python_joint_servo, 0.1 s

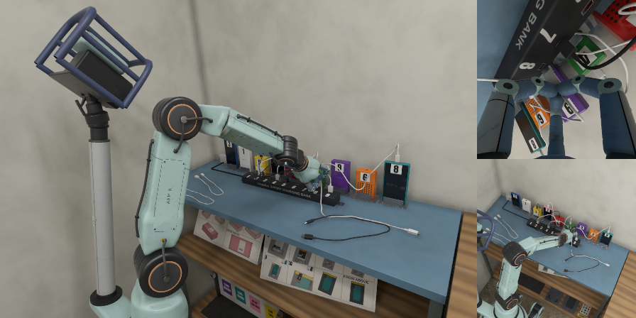R joints 21 1 111 60 17 -78, 569 -152 75, 74 -6 -67, 67 14 73, 2, tips 0 -7 131, 10 5 131, -8 4 132. Torso joints 69. Base. Camera -294 -567 527, 69 64 -34, 65 -75 -11
arm.servo_j([0.367, 0.011, 1.934, 1.055, 0.296, -1.356])
arm.gripper.move(0.002)
arm.move_thumb(0.000, -0.007, 0.131)
arm.move_index(0.010, 0.005, 0.131)
arm.move_middle(-0.008, 0.004, 0.132)
torso.move(0.069)
base.move(0.000, 0.000, 0.000)

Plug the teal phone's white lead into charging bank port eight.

arm.servo_j([0.389, 0.016, 1.955, 1.258, 0.329, -1.607])
arm.gripper.move(0.000)
arm.move_thumb(0.000, -0.006, 0.130)
arm.move_index(0.008, 0.004, 0.129)
arm.move_middle(-0.004, 0.002, 0.129)
